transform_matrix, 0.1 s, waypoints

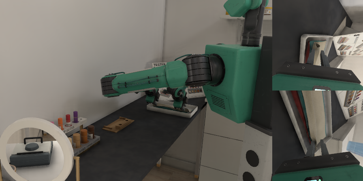R 523 -7 56, 39 -60 -70, 46 -53 71, 20. L 670 115 57, 46 -55 -70, 46 -52 71, 20. Base. Camera -777 868 567, 89 -37 -26, -38 -92 3
right matrix: 0.799 0.459 0.389 0.523 0.598 -0.530 -0.601 -0.007 -0.070 0.713 -0.698 0.056; gripper: 0.020
left matrix: 0.759 0.465 0.457 0.670 0.651 -0.524 -0.549 0.115 -0.016 0.714 -0.700 0.057; gripper: 0.020
base: 0.000 0.000 0.000

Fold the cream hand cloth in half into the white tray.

right matrix: 0.798 0.463 0.384 0.520 0.598 -0.533 -0.599 -0.004 -0.073 0.708 -0.703 0.060
left matrix: 0.764 0.464 0.448 0.667 0.645 -0.531 -0.549 0.118 -0.017 0.709 -0.705 0.061
base: 0.000 0.000 0.001
